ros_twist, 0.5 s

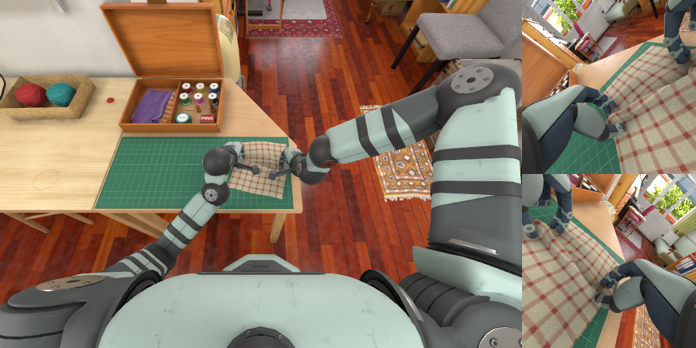R 460 -73 765, 4 21 -98, 100 -2 3, 18, tips 13 25 104, 19 53 105, 6 58 105, -9 34 54. L 480 67 769, 5 -12 -99, -100 2 -5, 30, tips 12 -18 104, 20 -61 105, 5 -61 105, -8 -33 56. Base. Head 0 62. Camera 117 0 1367, 47 0 -88, 0 -100 0

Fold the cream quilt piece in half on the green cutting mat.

right_twist: {linear: {x: 0.000, y: 0.000, z: 0.000}, angular: {x: 0.00, y: 0.00, z: 0.00}}
right_gripper: {position: 0.018}
right_thumb: {thumb_x: 0.000, thumb_y: 0.000, thumb_z: 0.000}
right_index: {index_x: 0.000, index_y: 0.000, index_z: 0.000}
right_middle: {middle_x: 0.000, middle_y: 0.000, middle_z: 0.000}
right_ring: {ring_x: 0.000, ring_y: 0.000, ring_z: 0.000}
left_twist: {linear: {x: 0.009, y: -0.002, z: -0.001}, angular: {x: 0.00, y: 0.00, z: 0.00}}
left_gripper: {position: 0.030}
left_thumb: {thumb_x: 0.000, thumb_y: 0.000, thumb_z: 0.000}
left_index: {index_x: 0.000, index_y: 0.000, index_z: 0.000}
left_middle: {middle_x: 0.000, middle_y: 0.000, middle_z: 0.000}
left_ring: {ring_x: 0.000, ring_y: 0.000, ring_z: 0.000}
cmd_vel: {linear: {x: 0.000, y: 0.000}, angular: {z: 0.000}}
head: {pan: 0.00, tilt: 0.00}
